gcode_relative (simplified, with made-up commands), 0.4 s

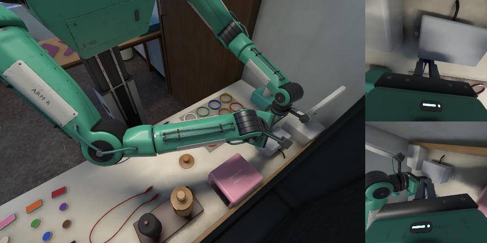R 590 244 967, 23 71 -67, 26 -70 -66, 7. L 561 370 840, -1 0 -100, -19 -98 0, 15. Base. Camera 634 -213 1479, -47 42 -78, 70 71 -5

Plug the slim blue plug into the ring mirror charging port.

T1 G91 G1 X0.4 Y-0.1 Z-0.2 A0.0 B0.0 C0.0 S0.0
T2 G91 G1 X-7.7 Y0.8 Z-3.2 A-0.2 B-0.1 C0.5 S0.5
M100 (base) 0.2 0.0 -0.1
